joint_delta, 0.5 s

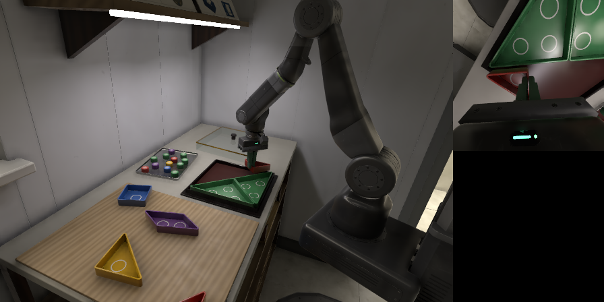R joints -7 39 102 0 40 -151, 486 -13 64, 0 0 -100, 37 93 0, 3. Torso joints 469. Base. Camera -76 727 548, 63 -66 -42, -71 -71 6

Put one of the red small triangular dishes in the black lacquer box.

R498516505492478503497 B500500500
